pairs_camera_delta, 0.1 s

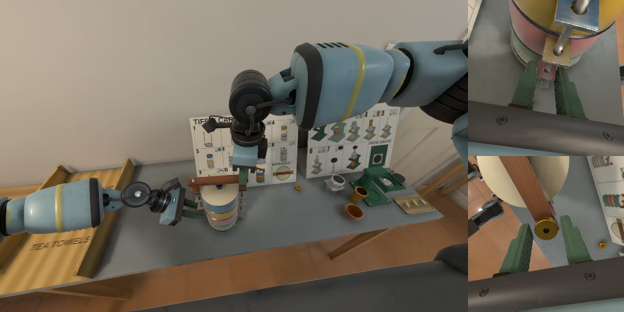R 26 47 412, -1 71 71, 12 -70 70, 34. L -118 193 542, 76 41 51, 9 70 -71, 22. Base. Head -7 45. Camera 570, 0 -71 -71

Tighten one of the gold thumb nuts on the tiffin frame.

R: position x=+0 y=+0 z=+0 rotation rx=+0.0 ry=-19.4 rz=-19.3 | L: position x=+0 y=+0 z=+0 rotation rx=+0.1 ry=-0.1 rz=-0.1 grip=-22 | base forward=+0 left=+0 turn_left=+0.0
